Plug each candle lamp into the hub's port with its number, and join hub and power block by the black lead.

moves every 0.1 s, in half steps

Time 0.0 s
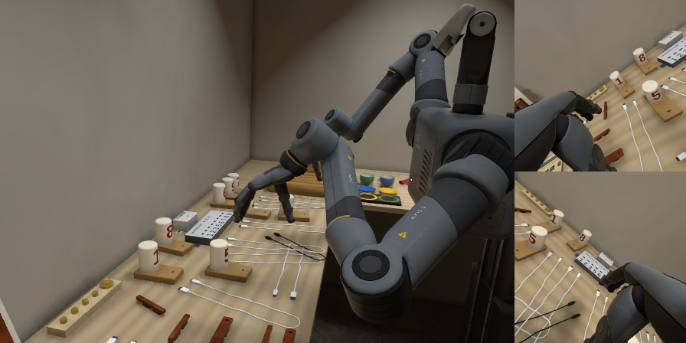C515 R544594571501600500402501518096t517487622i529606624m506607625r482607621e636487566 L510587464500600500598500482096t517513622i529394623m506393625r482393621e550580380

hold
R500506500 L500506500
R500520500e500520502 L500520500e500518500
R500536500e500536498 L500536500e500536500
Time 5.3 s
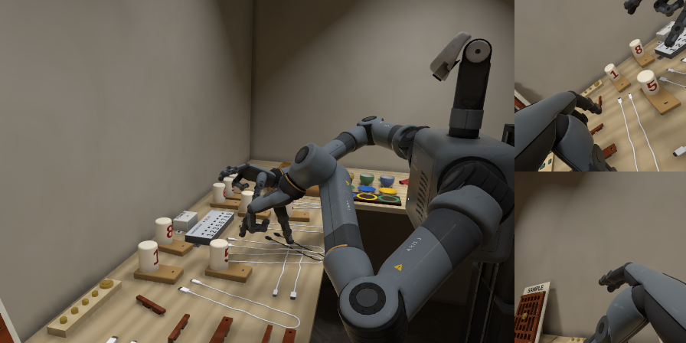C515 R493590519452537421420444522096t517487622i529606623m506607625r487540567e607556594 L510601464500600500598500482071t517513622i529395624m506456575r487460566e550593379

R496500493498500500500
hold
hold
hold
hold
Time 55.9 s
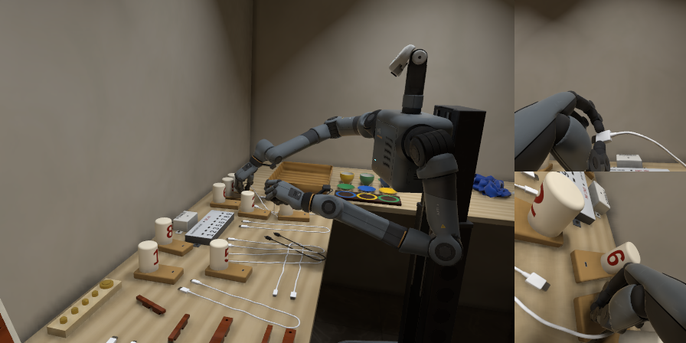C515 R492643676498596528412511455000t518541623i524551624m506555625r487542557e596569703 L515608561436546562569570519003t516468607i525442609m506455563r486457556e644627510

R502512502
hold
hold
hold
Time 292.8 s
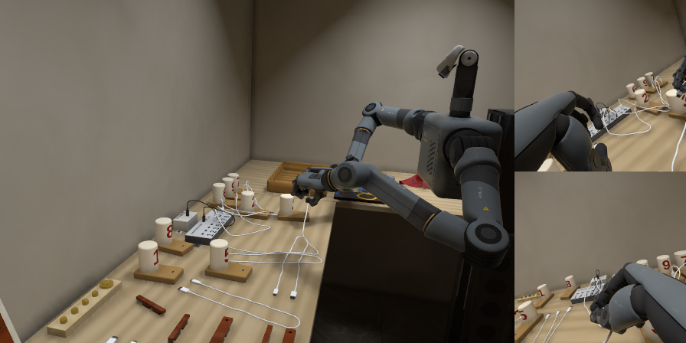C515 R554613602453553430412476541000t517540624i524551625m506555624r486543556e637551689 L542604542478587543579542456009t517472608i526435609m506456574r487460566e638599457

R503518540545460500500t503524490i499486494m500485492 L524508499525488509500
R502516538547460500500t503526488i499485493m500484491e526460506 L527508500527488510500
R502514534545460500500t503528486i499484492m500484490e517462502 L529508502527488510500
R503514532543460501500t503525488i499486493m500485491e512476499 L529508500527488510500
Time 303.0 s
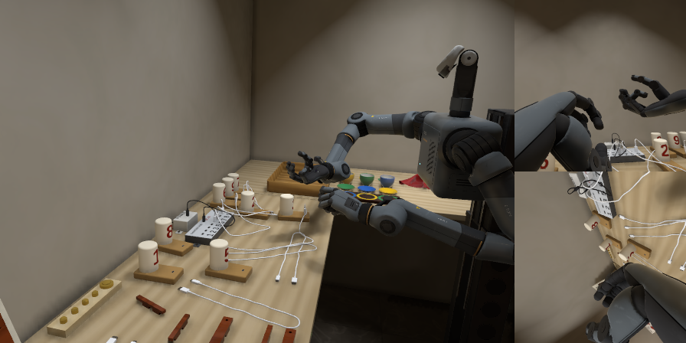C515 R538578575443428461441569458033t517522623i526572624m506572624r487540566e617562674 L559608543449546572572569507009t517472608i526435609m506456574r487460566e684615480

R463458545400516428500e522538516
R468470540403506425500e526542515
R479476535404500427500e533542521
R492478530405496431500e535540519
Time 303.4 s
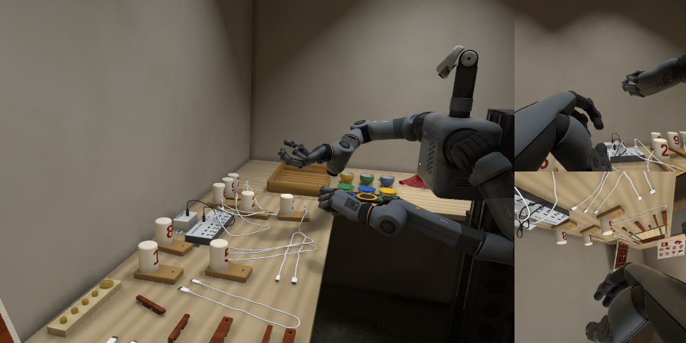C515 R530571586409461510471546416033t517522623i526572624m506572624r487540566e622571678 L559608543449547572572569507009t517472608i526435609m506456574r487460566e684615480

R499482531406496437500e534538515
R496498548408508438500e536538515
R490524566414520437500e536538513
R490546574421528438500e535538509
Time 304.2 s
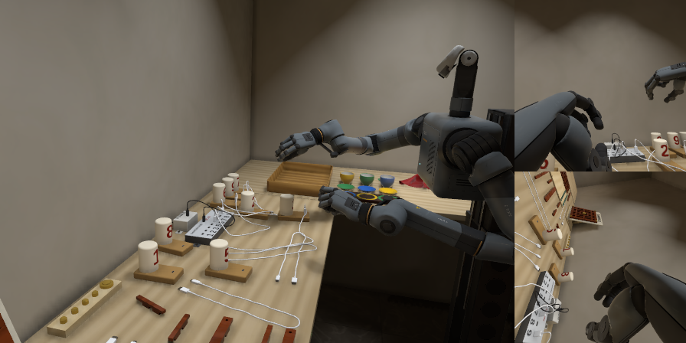C515 R531588610430569517446463424033t517522623i526572624m506572624r487540566e637585682 L559608544449546572572569507009t517472608i526435609m506456574r487460566e684615480

R530546532444524451500e532524505
R530538524451522456500e528520504
R531532520456518459500e525518503
R532526513461514462500e526514505
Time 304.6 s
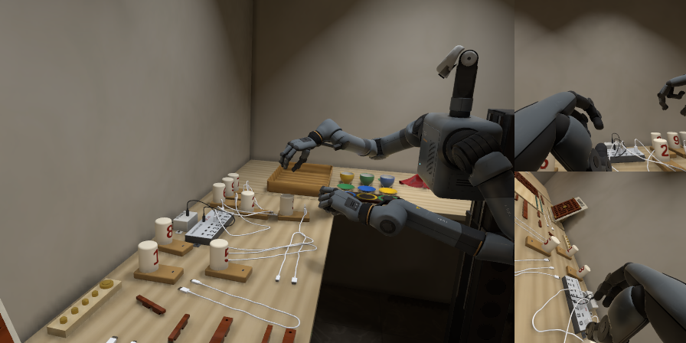C515 R538597615459591494422462450033t517522623i526572624m506572624r487540566e644590683 L559608544449547572572569507009t517472608i526435609m506456574r487460566e684615480

R531522510466514467500e523512503
R528516508471512472500e519510502
R524512505476510475500
R519510504481506480500
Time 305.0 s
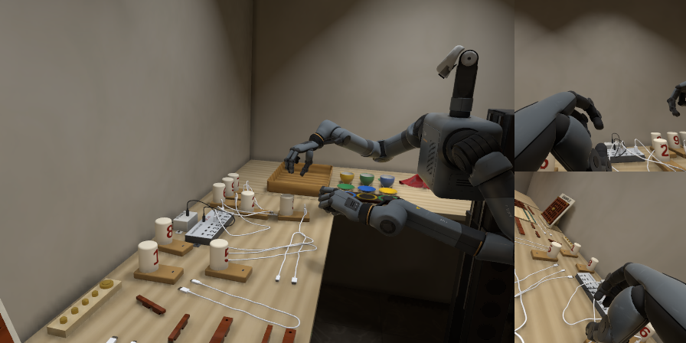C515 R546601616479595475411471465033t517522623i526572624m506572624r487540566e648592684 L559608544449546572572569507009t517472608i526435609m506456574r487460566e684615480

R515506503485504487500
R511504502490504490500
R506500501
R502500500
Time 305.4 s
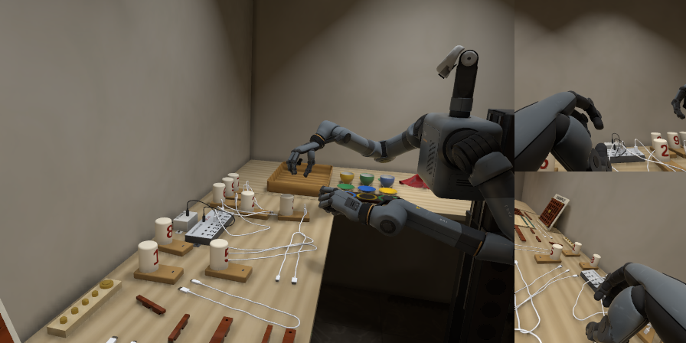C515 R548602616486594468408475470033t517522623i526572624m506572624r487540566e650593684 L559608544449546572572569507009t517472608i526435609m506456574r487460566e684615480

hold
hold
hold
R498494500492502502500 L481502516493508504500t500503500i500497500
R495490503487504505500 L462504533483516508500
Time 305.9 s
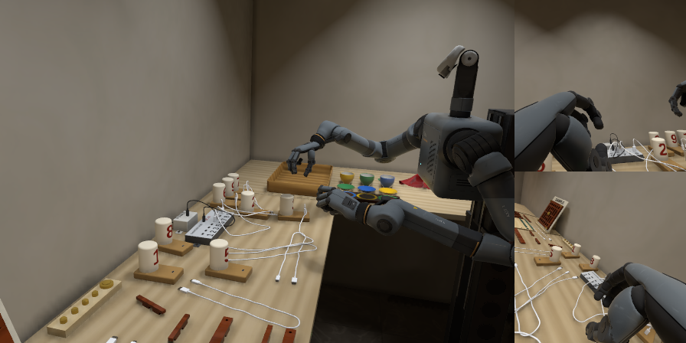C515 R548601616484592465408473472033t517522623i526572624m506572624r487540566e650593684 L557609546451548572571571501011t517473608i526434609m506456574r487460566e681616479

R491490504483504506500 L451506540475524510500
R491492504481504508500 L451508540470528511500
R495490503477506509500 L452508541466532514500
R497488503475506510500 L452506543464534514500
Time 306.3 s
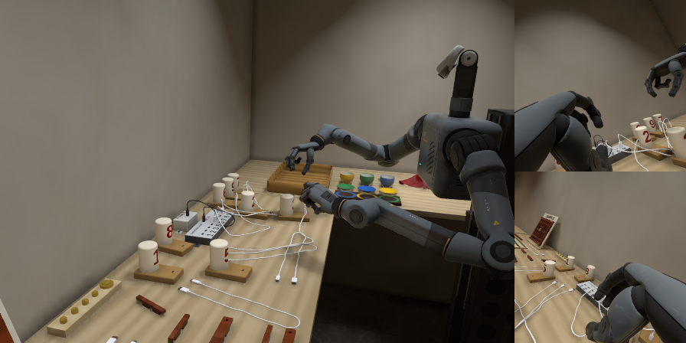C515 R546599616477585452409464480033t517522623i526572624m506572624r487540566e654597683 L546610555461560570561574470014t517475608i526432609m506456574r487460566e655610464

R495490503474506510500 L454504543462536515500
R495492505474506510500 L456506541462534515500
R495494505477506509500 L465506526470526511500
R497496503481504508500 L476502520477522507500
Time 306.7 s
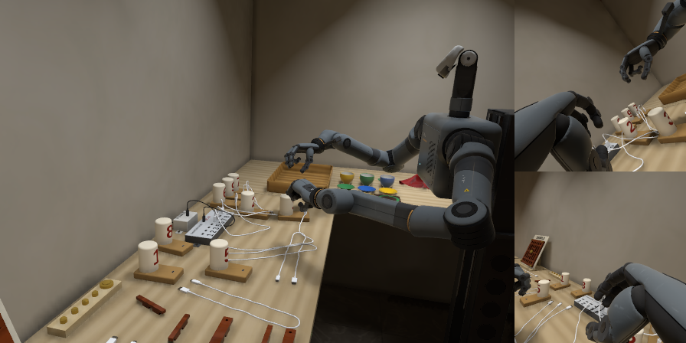C515 R545597617469573439411455491033t517522623i526572624m506572624r487540566e659603680 L538612562469573561544567441014t517475608i526432609m506456574r487460566e625586454

R498494502485504507500 L484502518481518506500
R500496500487504505500 L481502515483516506500
R498496500487502505500 L481504516483516506500
R497496503487502505500 L477500515481516508500
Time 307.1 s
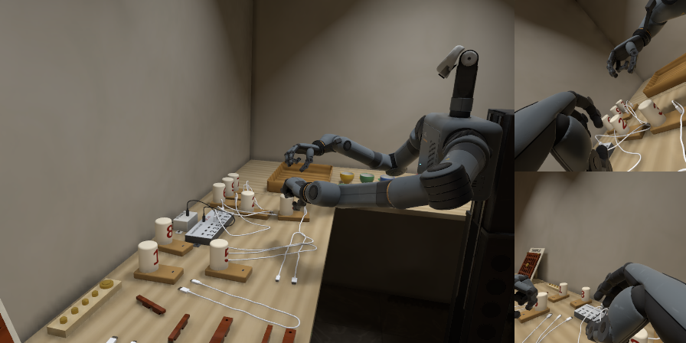C515 R544595617465565433413451498033t517522623i526572624m506572624r487540566e662606678 L534612565472579554533561428014t517475608i526432609m506456574r487460566e610564456

R497496503487504505500 L479502517481518506500
R498496502485504505500 L481502516481518506500
R498496502483504506500 L477504524477522509500
R496494501479504509500 L467506534470530511500e435434578
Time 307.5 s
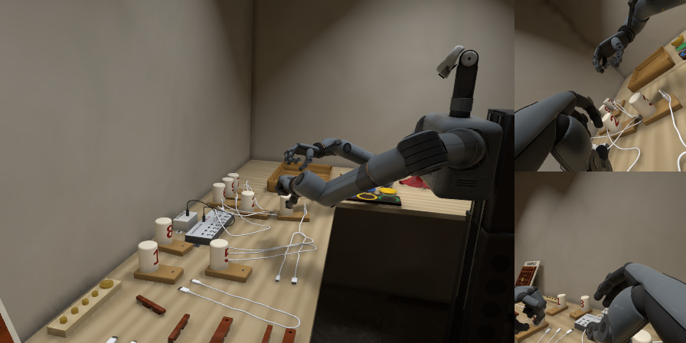C515 R543594617461557428415448505033t517522623i526572624m506572624r487540566e664609675 L529613569474584547520552417014t517475608i526432609m506456574r487460566e598548466

R494492501477506509500 L458506540462534515500e432426601
R493492504479506509500 L454510541460534515500
R493490504481504508500 L452508541462534515500
R495490503483504506500 L454506541466532512500
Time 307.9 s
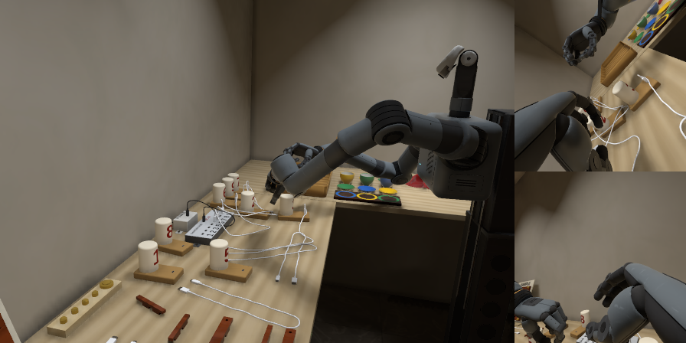C515 R541591617454541421419444518033t517522623i526572624m506572624r487540566e666614671 L518615579474593527489524404014t517475608i526432609m506456574r487460566e585534490

R497494503487504505500 L454506541470526511500e471492601
R498496500 L455506539475522510500e476520583
R500498498 L465506528483516508500e482526559
L483502514
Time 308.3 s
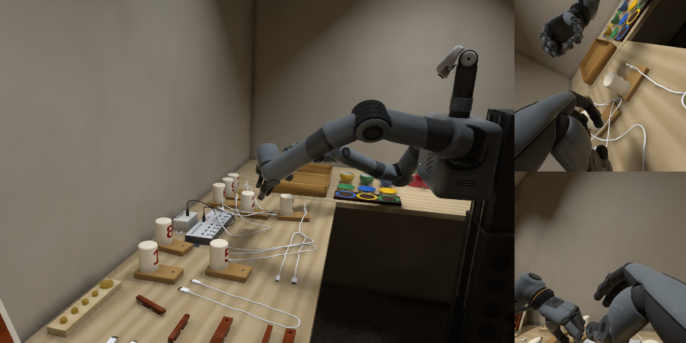C515 R541591618452537420420444522033t517522623i526572624m506572624r487540566e666615669 L510616586472595515474508404014t517475608i526432609m506456574r487460566e580536508

hold
hold
hold
hold
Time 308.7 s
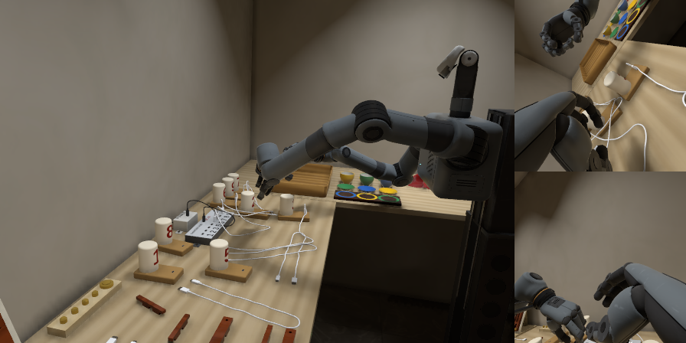C515 R541591617452537420420444522033t517522623i526572624m506572624r487540566e666615669 L510616585471594516474508404014t517475608i526432609m506456574r487460566e579536509

B501500501
B508500505
B521500514
B536501524
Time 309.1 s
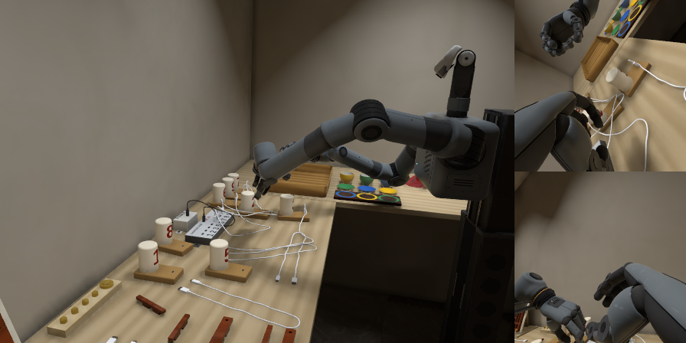C515 R536590615454536419420443520033t517522623i526572624m506572624r487540566e661615669 L505615582470594515476508403014t517475608i526432609m506456574r487460566e576536508

R487506499 L489508496500500498500 B547501532
B554502535
B556502535
R502498498 B551502533
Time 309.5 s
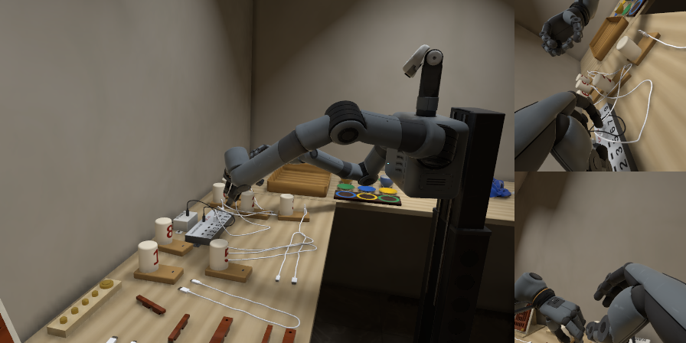C515 R506591602463537415418444511033t517522623i526572624m506572624r487540566e628615669 L480616566470595512487508401014t517475608i526432609m506456574r487460566e561536500

B542501526
B530501518
R509496502 L505496505 B515500508
R509496504 L507494505
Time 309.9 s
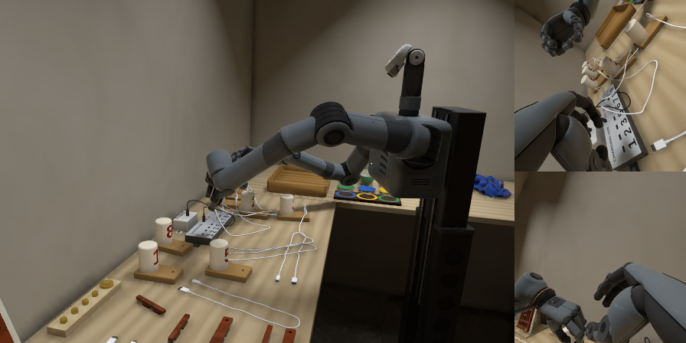C515 R493591595468537413417444507033t517522623i526572624m506572624r487540566e608615668 L469617558470595510492508401014t517475608i526432609m506456574r487460566e552537495

hold
hold
hold
hold
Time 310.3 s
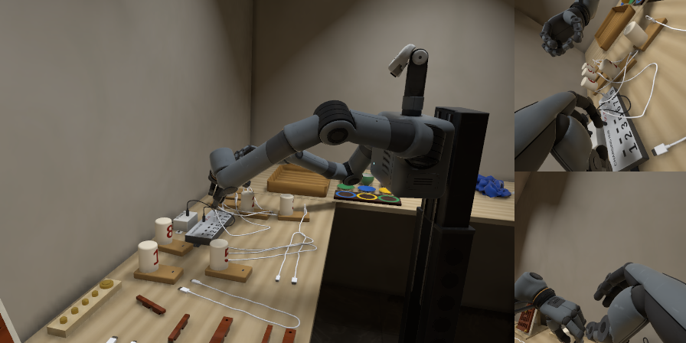C515 R495591596467537413418444507033t517522623i526572624m506572624r487540566e609615668 L470616559469595510491508401014t517475608i526432609m506456574r487460566e552536495

hold
hold
hold
hold
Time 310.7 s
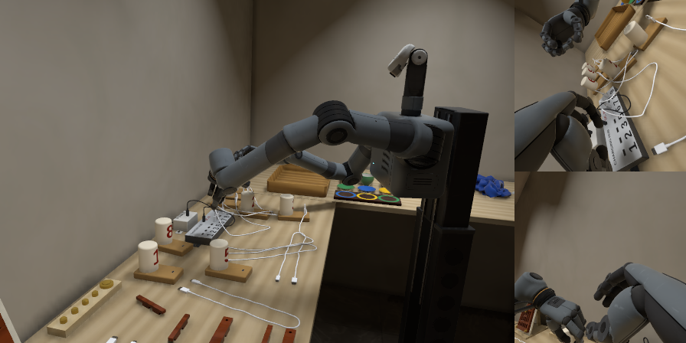C515 R495591596467537413418444507033t517522623i526572624m506572624r487540566e609615668 L470616559469595510491508401014t517475608i526432609m506456574r487460566e552536495

hold
L497500503
L495498513503500503500
L490496529506498509500
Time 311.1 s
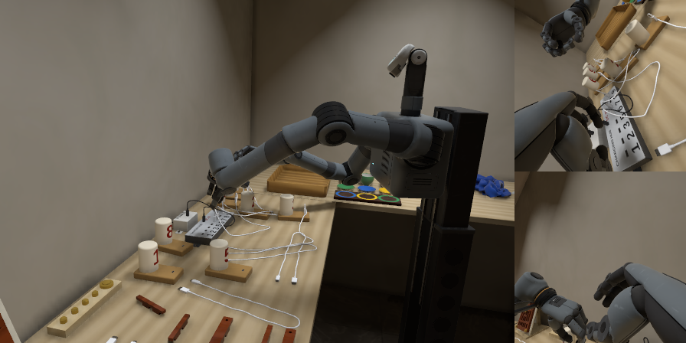C515 R495591596467537413418444507033t517522623i526572624m506572624r487540566e609615668 L469616561467594511491509401014t517475608i526432609m506456574r487460566e552537496

L483494545511496514500
L477492561515494519500e493520508
L471488572515492521500e494522512
L470486578515488523500e492530512
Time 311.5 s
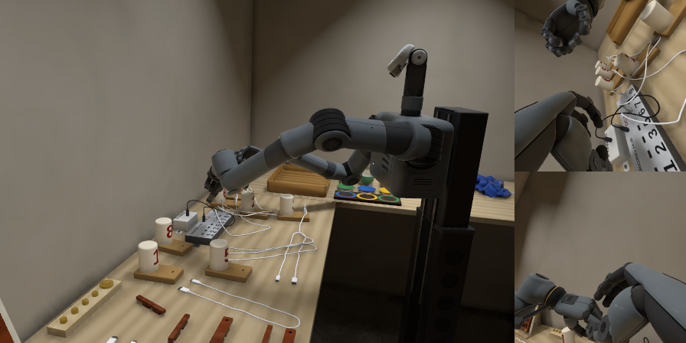C515 R495591595467537413418444507033t517522623i526572624m506572624r487540566e609615668 L463613574454587519495518402014t517475608i526432609m506456574r487460566e550541498

L469482581515482523500e492536512
L472484576515476521500e492542512
L474486567510472518500e494548510
L482494555504472509500
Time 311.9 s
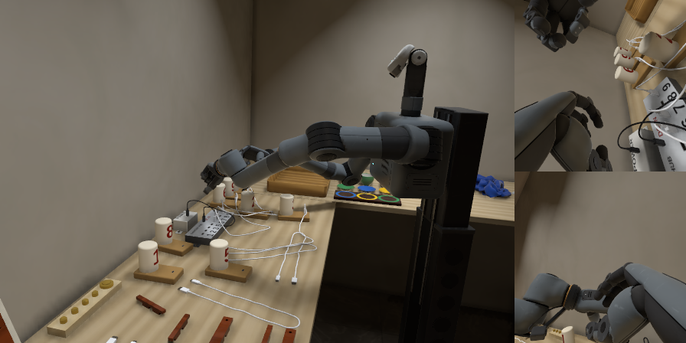C515 R495590596467537413418444507033t517522623i526572624m506572624r487540566e609616668 L457610590440579516509527404014t517475608i526432609m506456574r487460566e549549501

Re500496502 L491500543500470502500e497558513
L499510525493472495500e498560511
L499510496481476490500e502558508
L500510471474482485500e507554503
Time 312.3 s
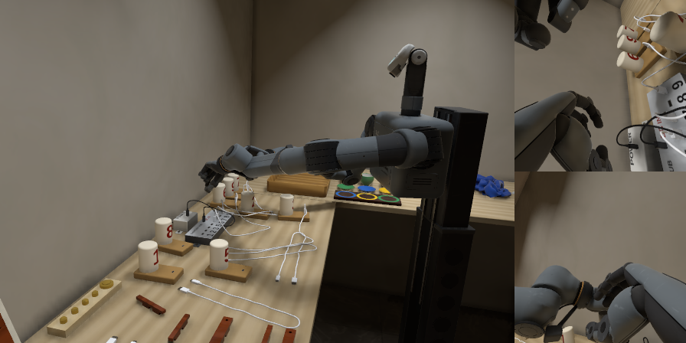C515 R495591596467537413418444507033t517522623i526572624m506572624r487540566e609615668 L456612592443582498528518406014t517475608i526432609m506456574r487460566e548560504

L506510452475492481500e509550494
L508506437483502479500e510544481
L513502431489512478500e513540475
L518500433493518479500e513538477
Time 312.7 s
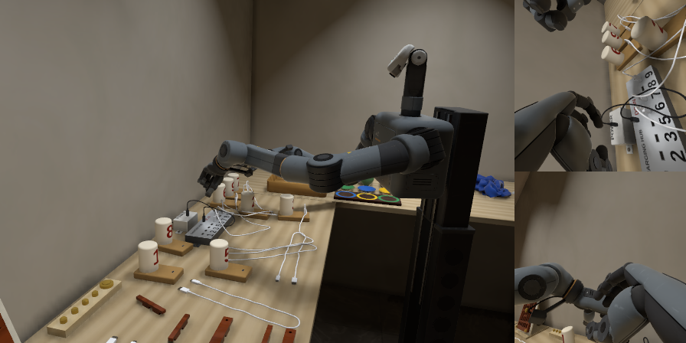C515 R495591596467537413418444507033t517522623i526572624m506572624r487540566e609615668 L459614578457590490526502404014t517475608i526432609m506456574r487460566e550570500

L521498436498522480500e516536478
L524498441500526484500e516532478
L525496447503528487500e516526478
L524494452506526490500e515526482
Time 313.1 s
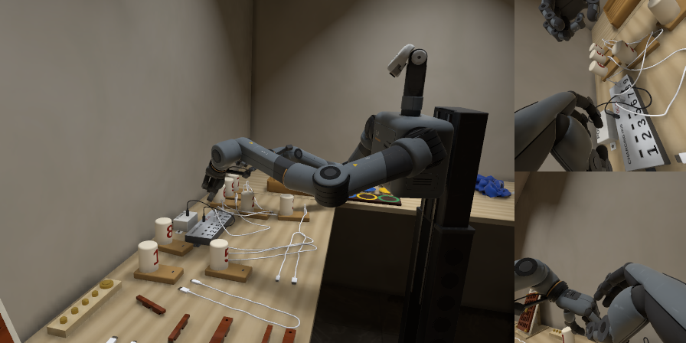C515 R495591596467537413418444507033t517522623i526572624m506572624r487540566e609615668 L465614566466594499507502400014t517475608i526432609m506456574r487460566e554578495

L521492458507524494500e513522485
L517492465507520496500e510516488
L512492473506516499500e506512490
L508496482504510499500e505508495
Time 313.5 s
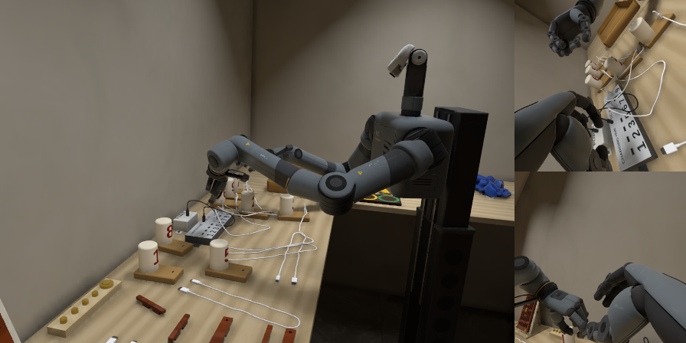C515 R495591596467537413418444507033t517522623i526572624m506572624r487540566e609615668 L469612559468594509493507400014t517475608i526432609m506456574r487460566e557582492

L505498493502506500500
hold
hold
hold
hold
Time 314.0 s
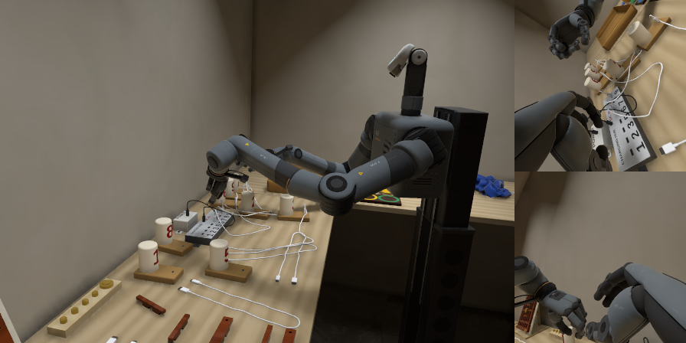C515 R495591596467537413418444507033t517522623i526572624m506572624r487540566e609615668 L469612559469594510491508401014t517475608i526432609m506456574r487460566e557582492

L500526500
L502554500
L502576498
L500582500
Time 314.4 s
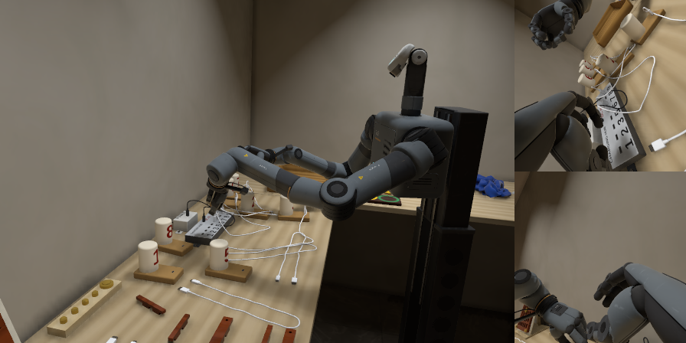C515 R495591596467537413418444507033t517522623i526572624m506572624r487540566e609615668 L469625559469595510491507401014t517475608i526432609m506456574r487460566e558586492

L500586500
L500578500500500500500
L500568500
L500554500
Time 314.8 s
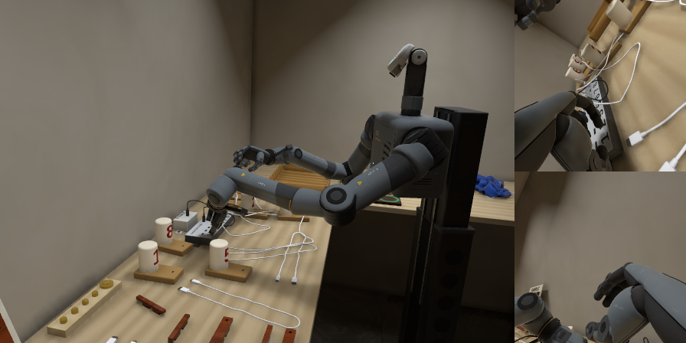C515 R495591596467537413418444507033t517522623i526572624m506572624r487540566e609615668 L469641559469595510491508401014t517475608i526432609m506456574r487460566e560591496

L502530500
hold
L500498500
hold
L500502500
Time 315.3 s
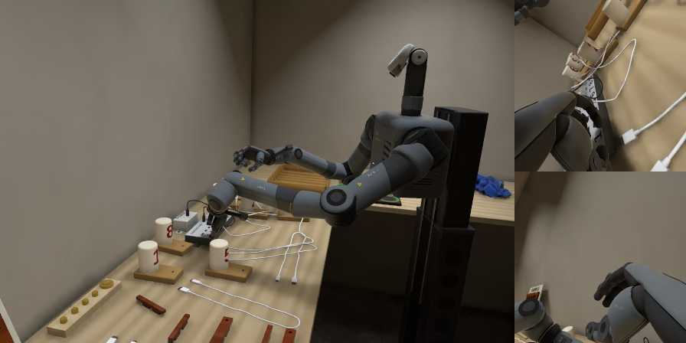C515 R495591596467537413418444507033t517522623i526572624m506572624r487540566e609615668 L469643559469595510491507401014t517475608i526432609m506456574r487460566e561593497

L508514498
L514530497
L516536497
L514534499
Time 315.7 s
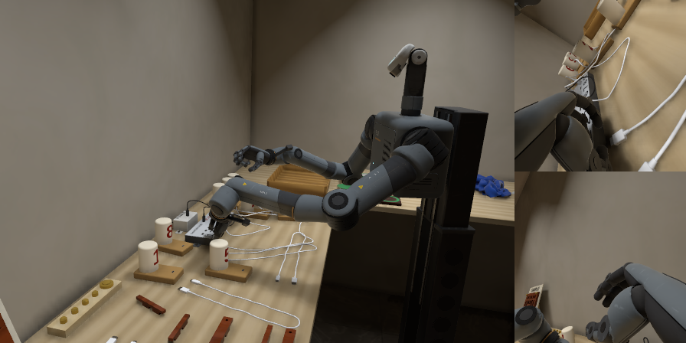C515 R495591596467537413418444507033t517522623i526572624m506572624r487540566e609615668 L471649558469595510491507401014t517475608i526432609m506456574r487460566e562595496

L508528500
L504522499
L502512500
hold
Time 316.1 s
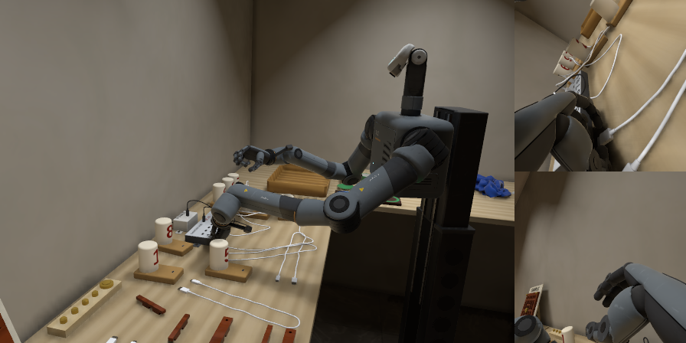C515 R495591596467537413418444507033t517522623i526572624m506572624r487540566e609615668 L473653558469595510491507401014t517475608i526432609m506456574r487460566e563597497

L500500500
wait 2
L500500500
L500502500
L500504500
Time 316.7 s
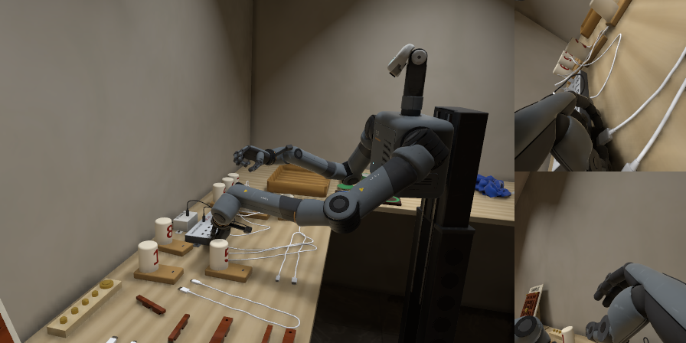C515 R495591596467537413418444507033t517522623i526572624m506572624r487540566e609615668 L473654558469595510491507401014t517475608i526432609m506456574r487460566e563597497

Lt501497500i500503500
Lt501495500i500505500
L500502500i499505500
L500504500i499505500
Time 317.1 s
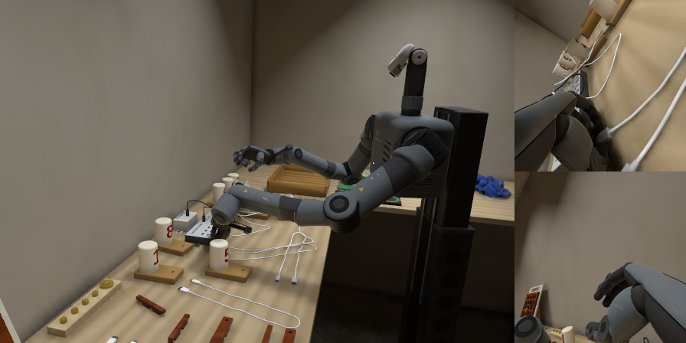C515 R495591596467537413418444507033t517522623i526572624m506572624r487540566e609615668 L473654558469595510491508401007t518470608i525437609m506456574r487460566e563597497

Li500505500
Lt500499500i500505500
L500504498t500498500i500505500
Lt500500499i500502499
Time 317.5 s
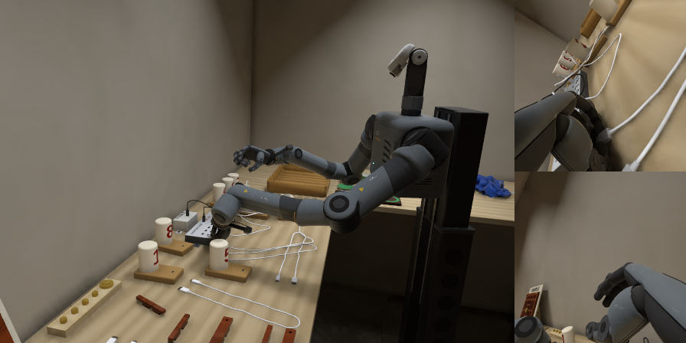C515 R495591596467537413418444507033t517522623i526572624m506572624r487540566e609615668 L473654558469595510491508401004t517470608i525442609m506456574r487460566e563597497

Lt501495497i500505497m500500498r500499498
Lt501491496i499508495m500500497r500500497
Lt501491496m500500497r500500497
L500504498t501490496i499510495m500500497r500500497
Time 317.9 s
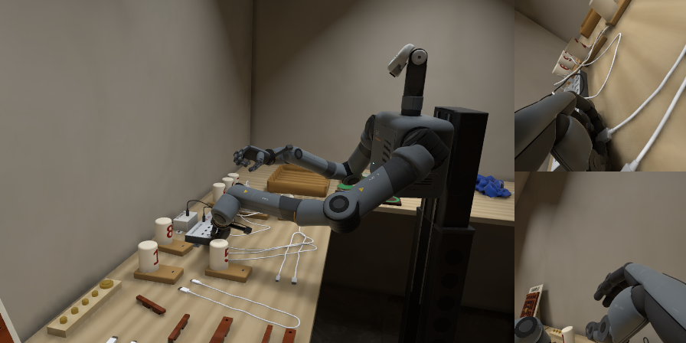C515 R495591596467537413418444507033t517522623i526572624m506572624r487540566e609615668 L473654558469595510491508401003t517469607i525442608m506456571r487460563e563597497

Lm500500497r500500497
Lm500500497r500500497
Lm500500497r500500497
hold
Lm500500497r500499497
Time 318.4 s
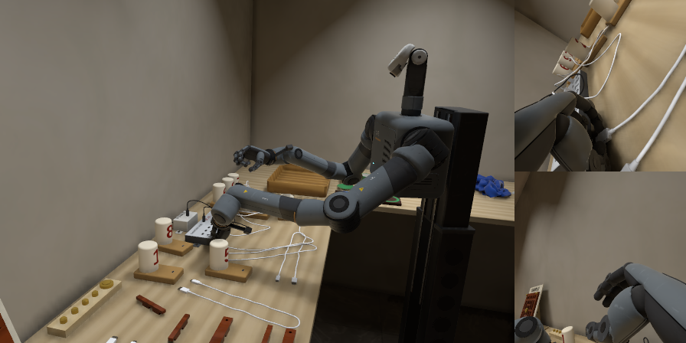C515 R495591596467537413418444507033t517522623i526572624m506572624r487540566e609615668 L473654558469595510491508401003t517469607i525442608m506456568r487460560e563597497

L500502498
L500488498
L500470498m500499498r500499499
L500446500t502493498i500507496
